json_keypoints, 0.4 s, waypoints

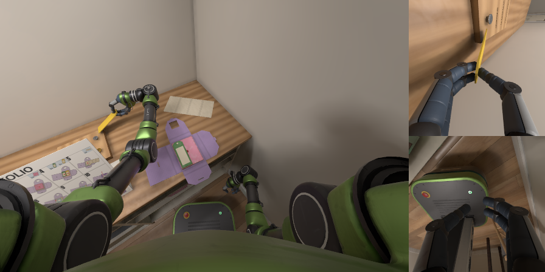R 268 -191 507, -24 6 -97, 1 -100 -6, 22, tips 0 -20 146, 12 19 147, -12 19 147. L 656 466 918, -17 78 -60, -13 59 80, 0, tips 0 9 145, 12 -6 146, -12 -7 145. Base. Camera 103 -4 1500, 53 -3 -85, -6 -100 0
{"right": {"points": [297.3, -197.7, 622.9, 267.9, -169.7, 508.0, 268.3, -212.0, 505.4], "thumb": [0.0, -20.1, 145.9], "index": [11.5, 19.2, 146.8], "middle": [-11.5, 19.4, 147.2]}, "left": {"points": [676.1, 372.7, 990.6, 654.3, 472.2, 926.3, 656.9, 460.4, 910.4], "thumb": [0.0, 8.8, 144.5], "index": [11.5, -6.4, 145.6], "middle": [-11.5, -7.0, 145.3]}, "base": [0.0, 0.0, 0.000]}

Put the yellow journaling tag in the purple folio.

{"right": {"points": [297.3, -197.9, 722.5, 267.9, -169.6, 607.7, 268.3, -212.2, 605.0], "thumb": [0.0, -20.4, 145.9], "index": [11.5, 19.5, 146.8], "middle": [-11.5, 19.5, 147.1]}, "left": {"points": [678.5, 370.8, 1095.6, 656.7, 470.3, 1031.4, 659.3, 458.6, 1015.4], "thumb": [0.0, -2.1, 139.1], "index": [11.5, 0.6, 142.5], "middle": [-11.5, -0.4, 142.1]}}
